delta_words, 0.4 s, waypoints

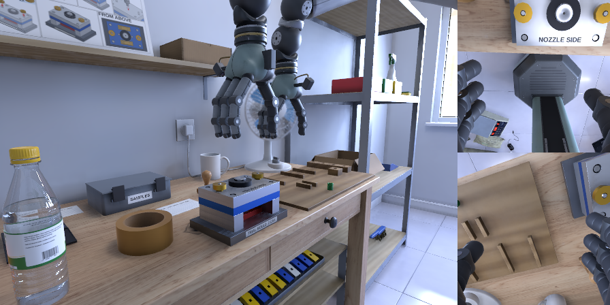R 153 53 714, 0 100 -1, -86 0 -51, 104, tips 0 -62 146, 23 59 147, 0 59 147, -23 59 147. L 42 29 503, 0 100 0, 75 0 66, 104, tips 0 62 145, 23 -59 147, 0 -59 147, -23 -59 147. Base. Camera 1017, 0 15 99, 100 2 0

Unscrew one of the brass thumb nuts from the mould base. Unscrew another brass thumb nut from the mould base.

R left 39 down 21 near 40 tipaway 0 close 26t500511499i500482499m500482499r500482499 L left 34 down 33 away 23 cw 5 close 26t500490500i500518500m500518500r500518500 B500500500
